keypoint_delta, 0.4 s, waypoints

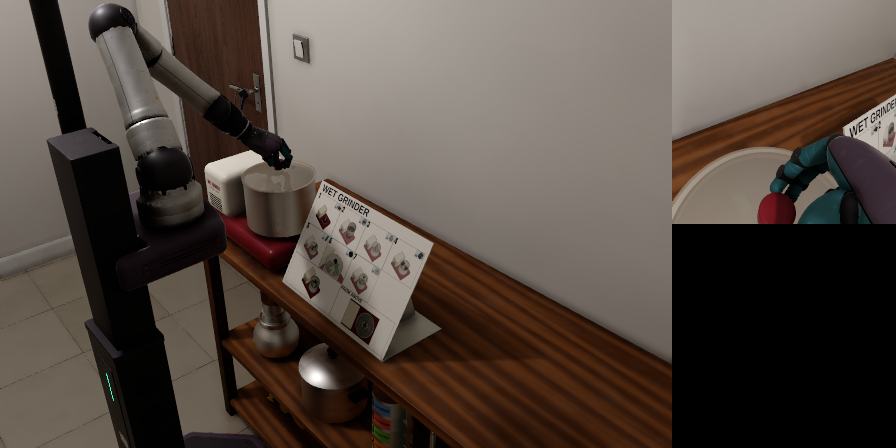R -187 778 1721, 16 91 39, 94 -1 -35, 30, tips 15 23 124, 24 68 125, 7 69 125, -10 43 56, -22 42 51. Base. Camera 1054, -1 50 87, 100 3 0

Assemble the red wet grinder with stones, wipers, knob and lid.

R500500500484501507516500494t500492500i499509500m500509500r500498506l501498505 B500500500
